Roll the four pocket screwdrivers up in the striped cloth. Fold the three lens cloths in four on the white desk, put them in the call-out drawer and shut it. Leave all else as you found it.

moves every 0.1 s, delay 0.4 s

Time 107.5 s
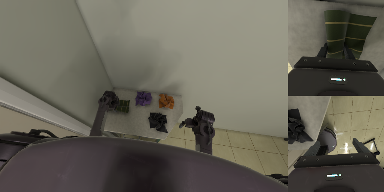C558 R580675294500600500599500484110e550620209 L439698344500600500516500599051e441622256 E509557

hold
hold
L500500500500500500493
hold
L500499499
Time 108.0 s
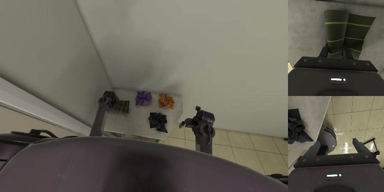C558 R580675294500600500599500484110e550620209 L439698344500600500516500599044e442622256 E509557

hold
hold
L500500499500500500492
hold
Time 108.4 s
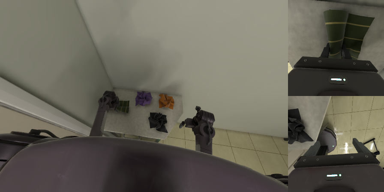C558 R580675294500600500599500484110e550620209 L439698344500600500516500599037e441622256 E509557

hold
hold
L500499499500500500492
hold
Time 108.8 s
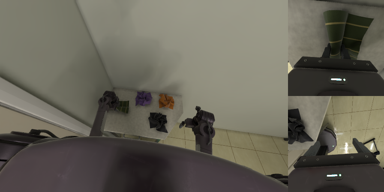C558 R580675294500600500599500484110e550620209 L439698344500600500516500599029e442622256 E509557

hold
hold
L500500499500500500492
hold
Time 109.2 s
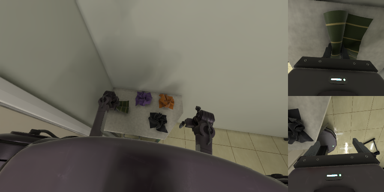C558 R580675294500600500599500484110e550620209 L439697344500600500516500599022e441622256 E509557

hold
hold
L500500499500500500491
hold
